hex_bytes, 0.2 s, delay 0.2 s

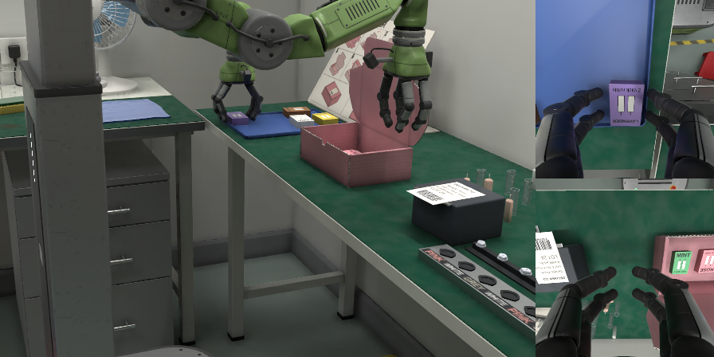R 266 369 1430, 0 100 0, -39 0 92, 21, tips 19 -19 147, 18 18 146, -18 18 147, -18 -18 146. L -74 504 1997, 0 100 0, -94 0 -33, 61, tips 19 38 146, 18 -38 146, -18 -38 146, -18 39 146. Base. Camera 1281, 1 32 95, 100 -2 0

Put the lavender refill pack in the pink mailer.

800800800800800800D4A800800800800800800800800800800800800800800800800800800AFD800787800800877800800877800800789800800800800
